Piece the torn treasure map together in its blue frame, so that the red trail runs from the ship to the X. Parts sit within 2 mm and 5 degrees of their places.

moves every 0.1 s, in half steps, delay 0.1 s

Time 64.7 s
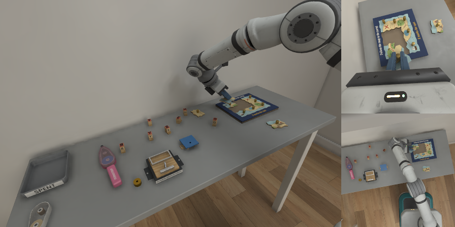C532 R557591430564575518526500403011e572510352

R554536499500540498500
R531536500500522498500
R513528499500508500500
R502516499
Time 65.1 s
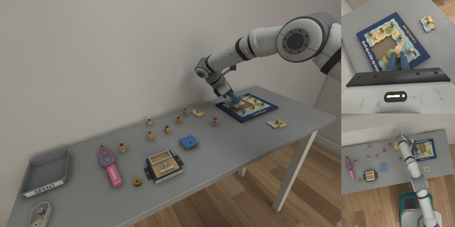C532 R569598430567574496495500400011e576518360

hold
hold
hold
R500510500
R500520500
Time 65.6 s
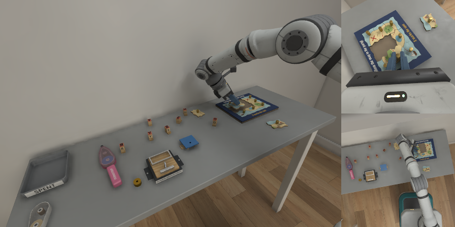C532 R569599430567574496495500400011e576519360

R500522500
R500516502
R500510500
R500510500
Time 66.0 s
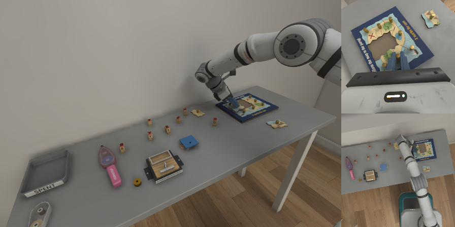C532 R569603430567574497495500400011e576521361

hold
R498504500
R498502500
R499502498
